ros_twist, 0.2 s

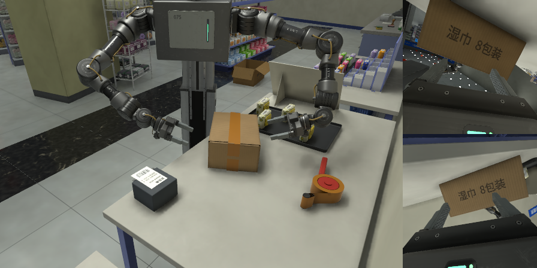R 429 26 868, 1 93 -36, -99 5 9, 99. L 401 388 913, -1 -95 -32, 98 5 -17, 99. Base. Camera 1495 219 1494, -86 -11 -49, -13 99 0

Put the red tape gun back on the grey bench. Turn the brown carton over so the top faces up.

right_twist: {linear: {x: -0.089, y: 0.152, z: -0.047}, angular: {x: 0.18, y: -0.27, z: 0.14}}
right_gripper: {position: 0.099}
left_twist: {linear: {x: -0.002, y: -0.006, z: -0.182}, angular: {x: -0.09, y: -0.53, z: -0.17}}
left_gripper: {position: 0.099}
cmd_vel: {linear: {x: 0.000, y: 0.000}, angular: {z: 0.00}}
